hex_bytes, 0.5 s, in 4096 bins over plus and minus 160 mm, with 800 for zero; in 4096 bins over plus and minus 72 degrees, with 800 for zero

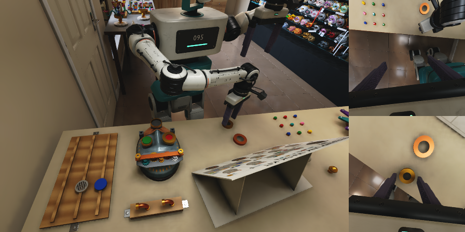R 294 571 563, 0 100 0, -77 0 -64, 64. L 378 296 726, 0 100 0, -93 0 -38, 128. Base. Camera 610, 3 70 71, 100 -4 0

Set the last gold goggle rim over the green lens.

8007FC8917FF7FF80B7F2800800800800800800000800800800
